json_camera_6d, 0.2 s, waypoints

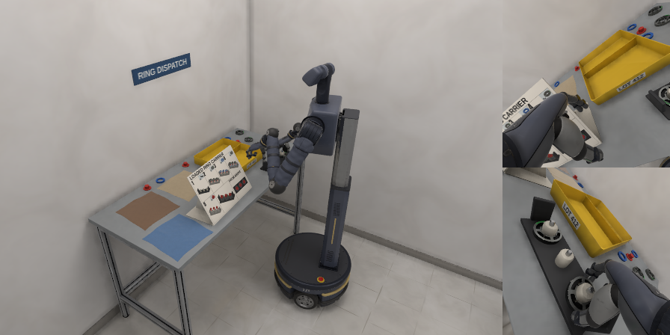R 222 -101 2535, 0 86 51, -100 -2 3, 64, tips 15 7 125, 24 86 126, 7 85 125, -10 42 56, -22 42 51. L 34 -55 2164, 0 86 51, 89 24 -40, 82, tips 15 2 125, 23 -95 126, 6 -96 126, -10 -41 66, -22 -40 59. Base. Camera 1246, 0 -86 -51
{"right": {"position": [0.222, -0.101, 2.535], "rotation": [-0.039, 0.509, -0.860, -0.999, -0.019, 0.034], "gripper": 0.064, "thumb": [0.015, 0.007, 0.125], "index": [0.024, 0.086, 0.126], "middle": [0.007, 0.085, 0.125], "ring": [-0.010, 0.042, 0.056], "little": [-0.022, 0.042, 0.051]}, "left": {"position": [0.034, -0.055, 2.164], "rotation": [0.464, -0.455, 0.760, 0.886, 0.237, -0.399], "gripper": 0.082, "thumb": [0.015, 0.002, 0.125], "index": [0.023, -0.095, 0.126], "middle": [0.006, -0.096, 0.126], "ring": [-0.010, -0.041, 0.066], "little": [-0.022, -0.040, 0.059]}, "base": [0.000, 0.000, 0.000]}

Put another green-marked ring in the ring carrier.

{"right": {"position": [0.222, -0.096, 2.537], "rotation": [-0.039, 0.510, -0.860, -0.999, -0.019, 0.034], "gripper": 0.049, "thumb": [0.016, 0.024, 0.124], "index": [0.023, 0.078, 0.126], "middle": [0.006, 0.077, 0.124], "ring": [-0.011, 0.042, 0.057], "little": [-0.021, 0.042, 0.051]}, "left": {"position": [0.034, -0.055, 2.163], "rotation": [0.464, -0.455, 0.760, 0.886, 0.237, -0.399], "gripper": 0.082, "thumb": [0.015, 0.002, 0.125], "index": [0.023, -0.095, 0.126], "middle": [0.006, -0.096, 0.125], "ring": [-0.010, -0.041, 0.066], "little": [-0.021, -0.040, 0.060]}, "base": [0.000, 0.000, 0.000]}
